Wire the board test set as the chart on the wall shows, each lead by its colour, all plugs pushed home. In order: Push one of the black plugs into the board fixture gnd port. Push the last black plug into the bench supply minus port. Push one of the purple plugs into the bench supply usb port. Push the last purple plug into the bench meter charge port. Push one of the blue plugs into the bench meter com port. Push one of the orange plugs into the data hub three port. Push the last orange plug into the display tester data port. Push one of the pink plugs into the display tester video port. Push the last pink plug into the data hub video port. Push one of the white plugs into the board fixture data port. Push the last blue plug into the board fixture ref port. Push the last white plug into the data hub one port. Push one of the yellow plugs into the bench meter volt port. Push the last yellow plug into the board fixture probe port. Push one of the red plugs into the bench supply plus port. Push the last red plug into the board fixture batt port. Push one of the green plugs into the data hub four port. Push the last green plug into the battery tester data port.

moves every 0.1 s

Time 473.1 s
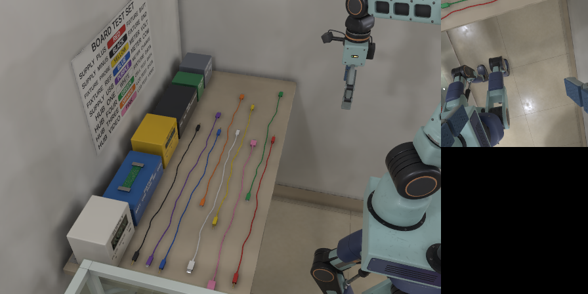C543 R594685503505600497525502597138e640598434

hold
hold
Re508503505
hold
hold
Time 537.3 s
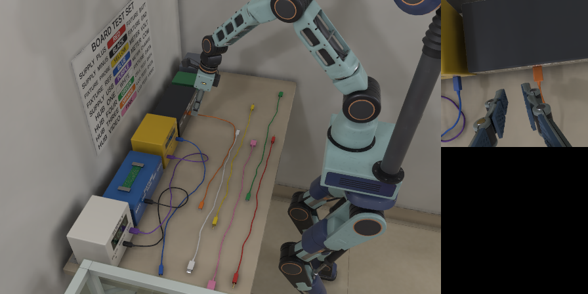C543 R478742557474596501507500600022e548617515

R505497445500477499500
R505498445500476499500
R505499448499475499500
R504500448499474499500e505495490
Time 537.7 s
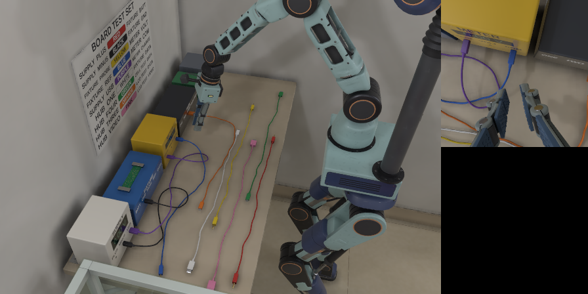C543 R480741536475597494476500597021e553612511

R504501450500475499500
R504502448500475499500
R504504450499475499500
R503506449499475499500
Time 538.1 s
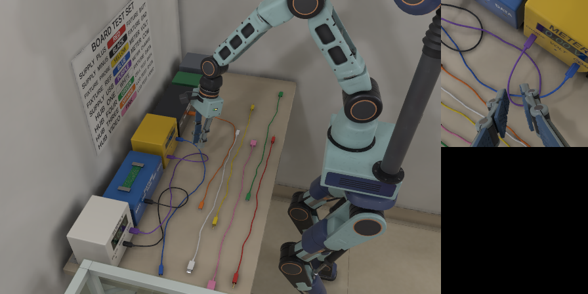C543 R482742511481597484437500578021e554611506

R503507449500475500500
R503508446500475500500
R503508446500477500500
R503509447499478500500
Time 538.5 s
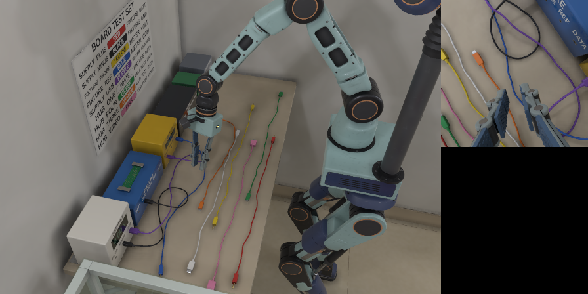C543 R484745491487597480416500554021e551612502

R503508449499481500500
R503507456500485500500
R503505464500489500500
R502504474500492500500
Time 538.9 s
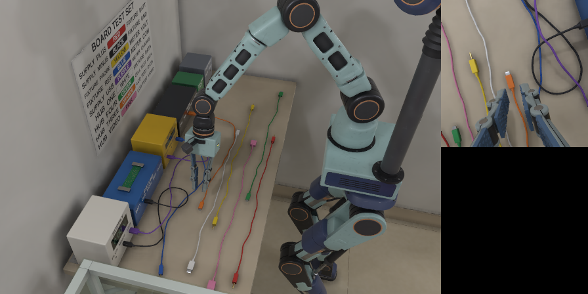C543 R485748469494597477404501528021e548615496

R501502486
R500501495499499500500
hold
hold
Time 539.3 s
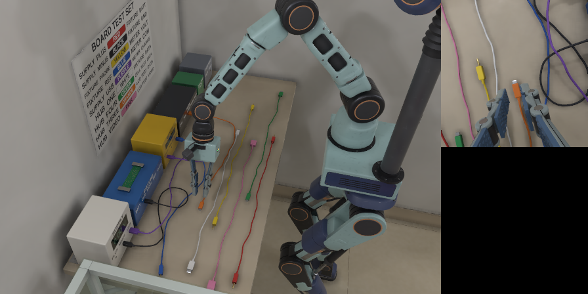C543 R486749465495597476403501524021e547616495

R500510502e495504498
R501521504500501500500
R501528504
R501528503500501500500
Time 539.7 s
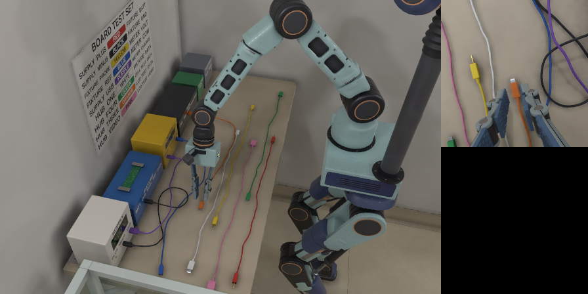C543 R486756467495597476403501525021e542619495

R500522501
R500515500
R500507501
hold
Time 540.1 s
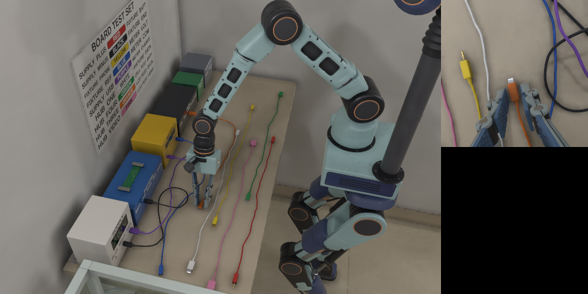C543 R486763467495597476403501526021e538623495

hold
R500500500500500500479
hold
hold
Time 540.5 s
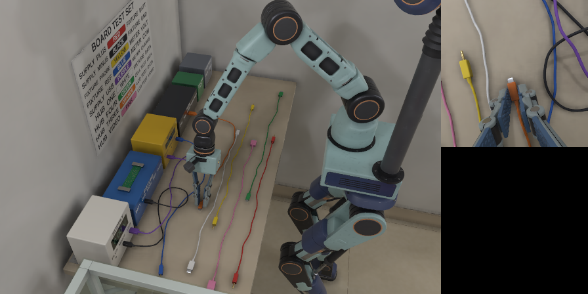C543 R486764467495597476403501526012e538623496

hold
hold
hold
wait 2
R500486500500501500500
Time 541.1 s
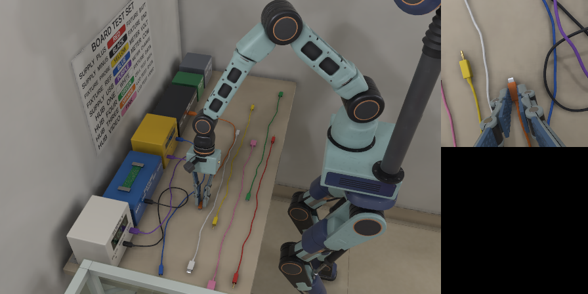C543 R486764467495597476403501526012e538623496

R500473504500503500500
R502466518500506500500
R503467534500509500500
R504476549499512500500
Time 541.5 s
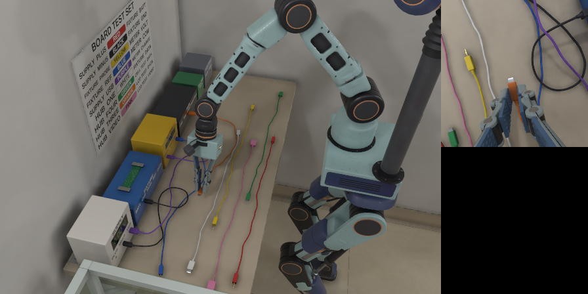C543 R486750475492597477406500534012e548615498

R505489557500514499500
R506497562500515499500e509495520
R505499561500515500500e508497519
R506499561500516500500e507498520
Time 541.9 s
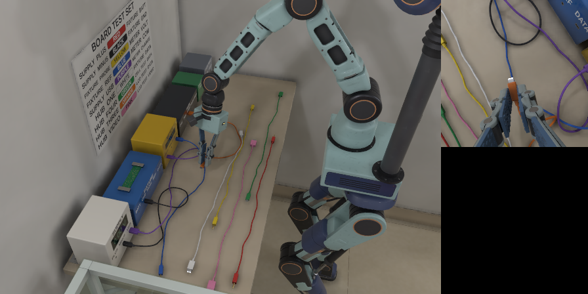C543 R488747497488597478414501551012e553612508

R506499562500517500500
R505498561501518500500
R505498560501518500500
R505498560500518500500
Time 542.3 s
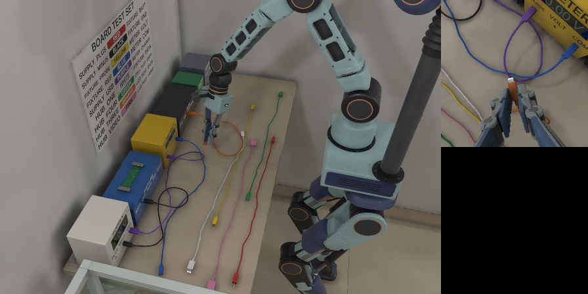C543 R490746523482597482430501572012e555611517

R506499560500519500500
R506499561500519500500
R505499559501519500500
R505498560501519500500e497507515
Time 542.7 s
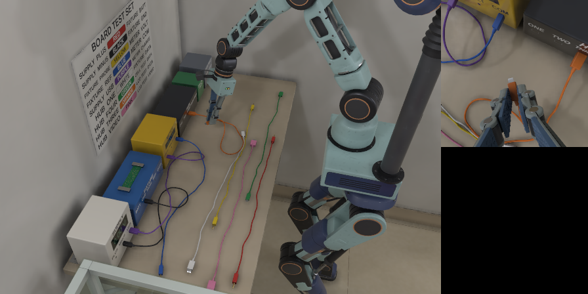C543 R492746549478597487453501588012e556614525

R505498560501519500500e496509515
R505498561501519501500e496511517
R505499561501518501500e495513518
R505498561501518501500e494514520
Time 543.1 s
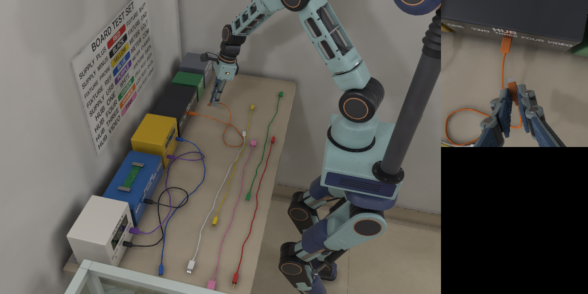C543 R495745579475597495483501599012e554618533

R505498560500517500500e494516521
R504498561500516500500e493519522
R504499561501515500500e494522523
R505498562501515501500e495524524
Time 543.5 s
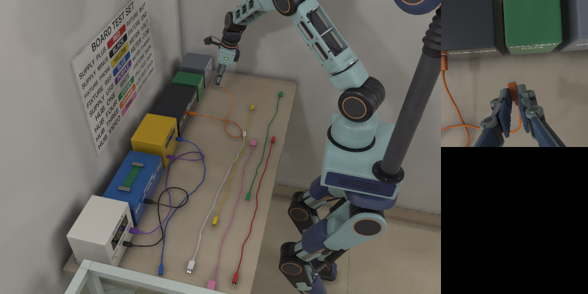C543 R496744605475597500508502600012e551627543

R504499561501513501500
R503505557501510501500
R501513550501508500500
R496522532
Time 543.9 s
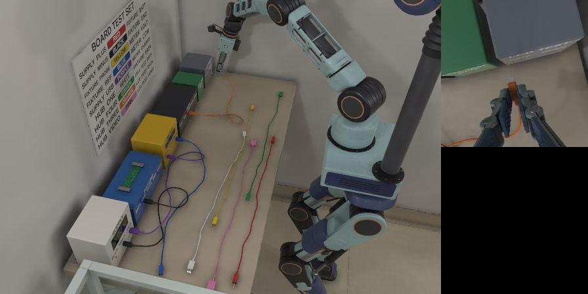C543 R498746628475597504523502597012e549642555

R491526514
R488519505
R488508502
R493502500
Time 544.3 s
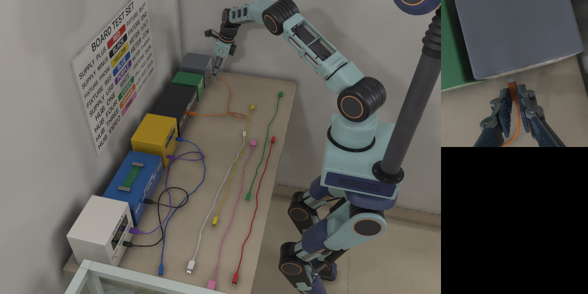C543 R493755635475597505525501597012e547651559

R498501500
R500500500
hold
R499500500
R497500501
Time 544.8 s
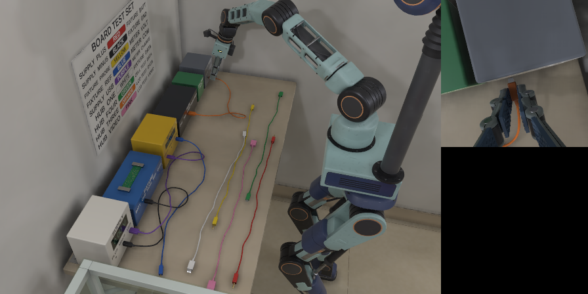C543 R492755635475597505525501597012e547651559

R495500501
R493500502
R492500502
R492500502
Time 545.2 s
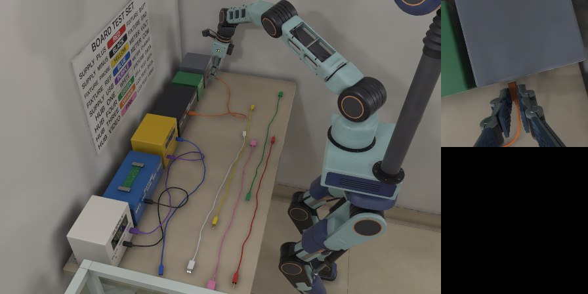C543 R491754635476597505525501597012e546653560

R491500502
R490500502
R490500502
R489501502
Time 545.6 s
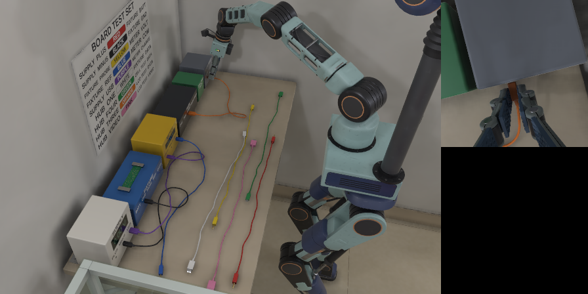C543 R491754635476597505525501597012e546654560

R489500502
hold
hold
R494500501
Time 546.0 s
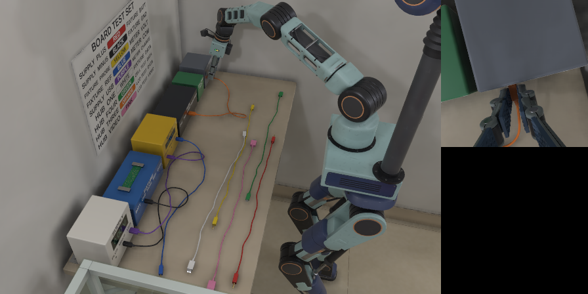C543 R490754635476597505525501597012e545655560

R497500500501500502511
hold
hold
hold
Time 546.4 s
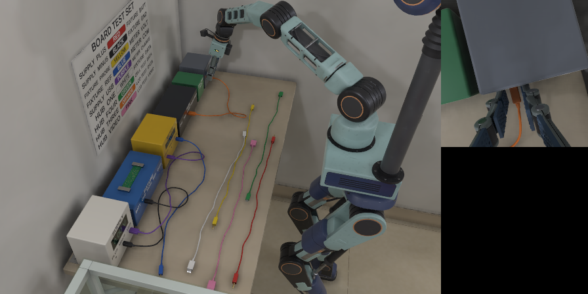C543 R489754635475597506525501597023e546654560

R501499500
R503488499
R507477495500501500500
R513472482500506500500
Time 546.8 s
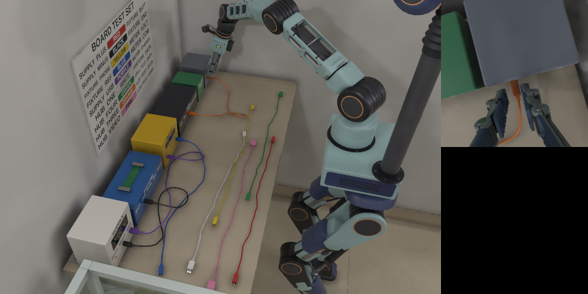C543 R492748634475597506527501596023e547649558

R518475467500512500506
R520482457500517500500
R522491452500520500500
R522497451499522500500
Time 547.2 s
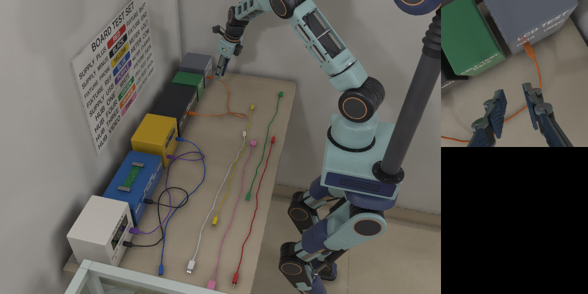C543 R501742614476596513551501586029e549628541

R521498452499523499500
R520498452499523499500
R519499452500524499500e498481453
R519501454500524499500e496486453
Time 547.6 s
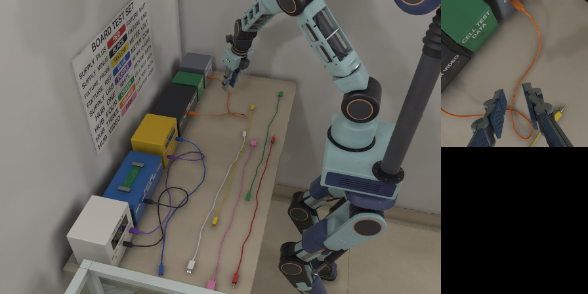C543 R509741596481596520575501566029e551616522

R518503454499524499500e497490454
R518504454499525500500
R518505454500525499500
R518507454500524499500
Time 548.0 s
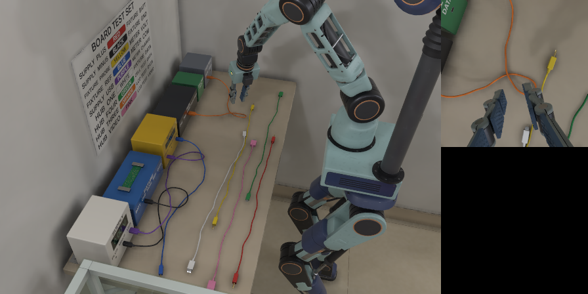C543 R517742576490596525594501535029e551612503

R518509453500524499500
R518509452500523499500
R518509452500522499500
R517509456500519499500
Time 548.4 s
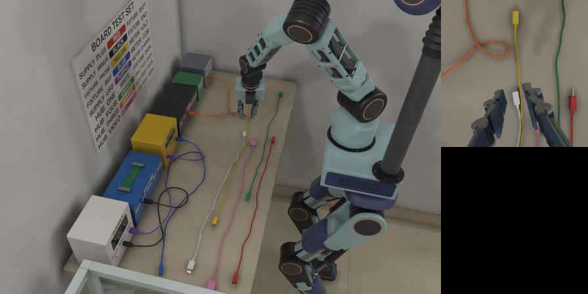C543 R527746553501596528600500498029e551614481

R516508461499515499500
R513507468499511499500
R510505477500507500500e504506477
R505503488499504500500e502504487
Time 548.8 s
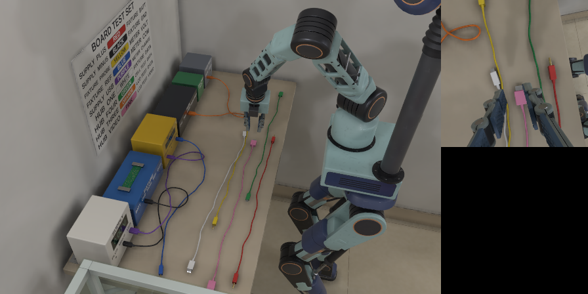C543 R532749541505596527599500483029e553617468

R502501496e500501497
Re499500501
hold
R499502499
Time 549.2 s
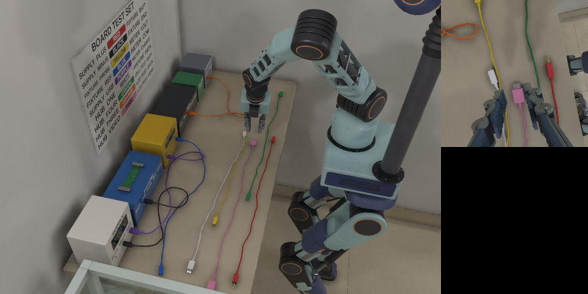C543 R532749541505596526598499482029e553617467

R499510495500501500500
R498520492500503500500
R498526491500504500500
R498527493500503500500
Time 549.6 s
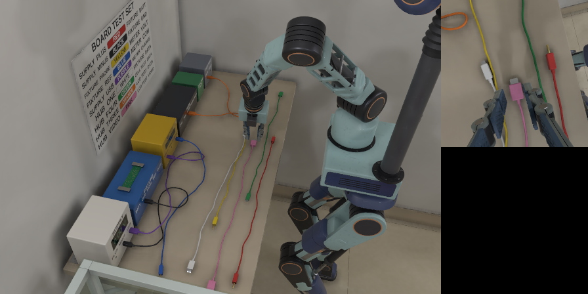C543 R531758537507596526598499478029e548621467

R499522496500502500500
R500515498
R500508499
hold
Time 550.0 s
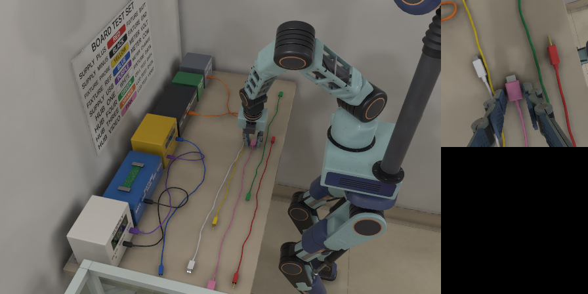C543 R531763537507596527597499477029e543625469

hold
R500500500500500500490
R500500500500500500490
R500500500500500500471
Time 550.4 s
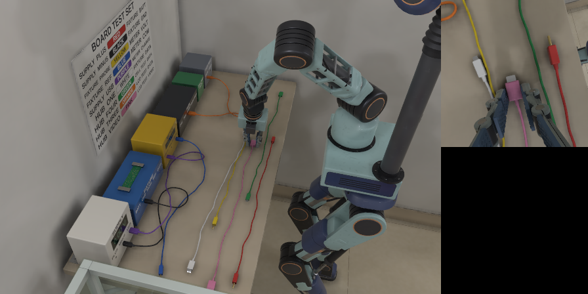C543 R531763537507596527597499477023e544625469

hold
hold
hold
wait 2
R500487501500498500500
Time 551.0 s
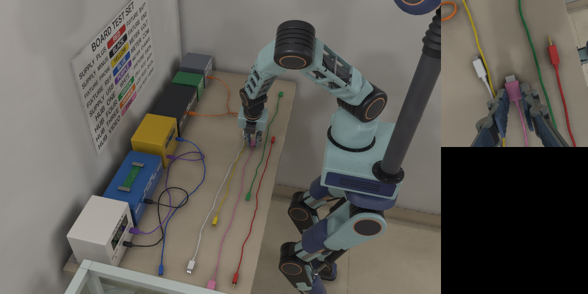C543 R531763537507596526597499477020e544625469

R499474503500496500500
R497466514500492500500
R493467529501487499500
R490476543501483499500
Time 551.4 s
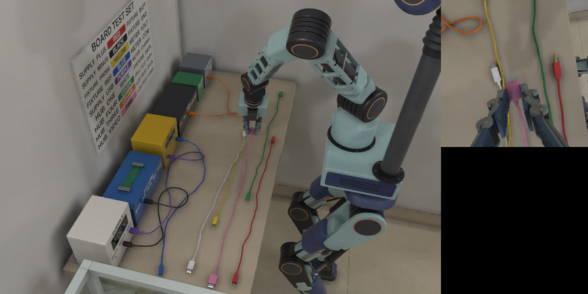C543 R529750543503596527599499489020e551617471

R488487551501480500500
R487494554500479500500
R487496554500478500500
R487497553501477501500
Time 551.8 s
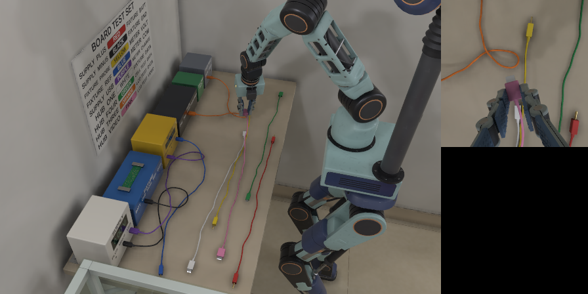C543 R524747565496596527598499521020e550613494

R488498551501477501500
R488497552501476501500
R488497550500476501500e509504551
R488497551501476501500
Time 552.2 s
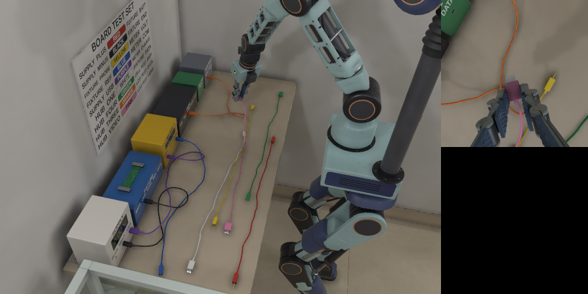C543 R518746588486596523585499553020e553613518

R487498551501477501500
R488498550500477501500
R487498551500477501500
R487498553500478501500
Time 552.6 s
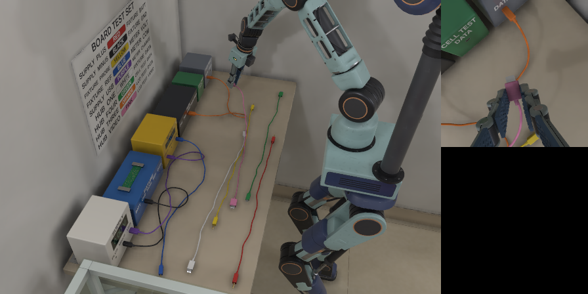C543 R512745610478596517561500579020e555620538

R487498552500479501500
R486498554501480501500
R485500554501481501500
R484506552501485501500
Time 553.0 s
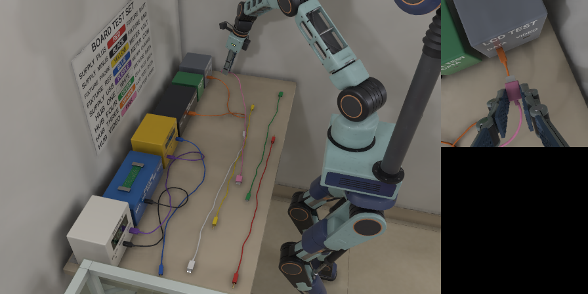C543 R506744634474596509534501594020e556635557

R485513545501490502500
R486521529501495502500
R488526513501498501500
R486520505
